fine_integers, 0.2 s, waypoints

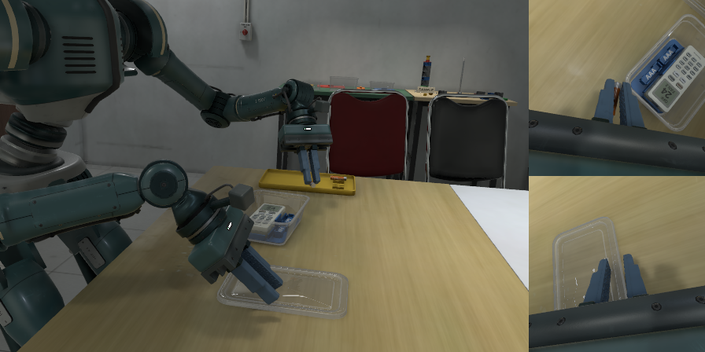R 551 -215 789, 67 22 -71, 12 -97 -19, 19. L 508 202 836, 34 -49 -80, -83 -56 0, 9. Base. Camera 727 -808 1123, -30 92 -27, 95 32 4
55057,-21525,78921,-27121,-677,-10807,1940,50773,20229,83627,24129,-12856,8016,935,0,0,0

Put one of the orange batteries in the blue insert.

55051,-21518,78990,-27116,-679,-10811,1940,50244,17179,83625,22731,-14573,7570,688,-1,-12,-1
